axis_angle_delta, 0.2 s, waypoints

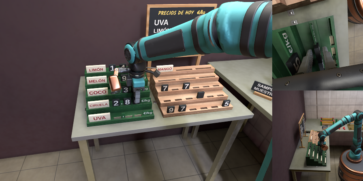R 458 432 40, -1 -1 -100, -91 -42 1, 26. Camera -169 280 526, 80 20 -57, 25 -97 2

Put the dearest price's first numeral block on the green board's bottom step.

position: 0.2 -0.5 2.3
